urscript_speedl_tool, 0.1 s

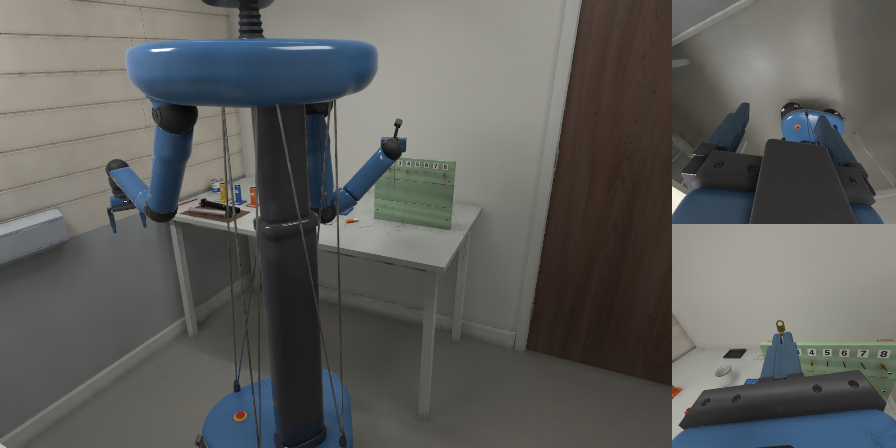R 230 313 1744, 18 3 98, 98 1 -18, 2. L -800 582 1544, 0 100 0, 85 0 52, 94. Base. Camera 716, -1 36 93, 100 2 0

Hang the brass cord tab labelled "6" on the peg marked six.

speedl(in_tool([-0.235, 0.169, 0.032, -0.34, -0.28, 0.14]), a=5) # right
rq_move(255) # right
speedl(in_tool([0.000, 0.000, 0.000, 0.00, 0.00, 0.00]), a=5) # left
rq_move(0) # left
set_base([0.000, 0.000, 0.00])
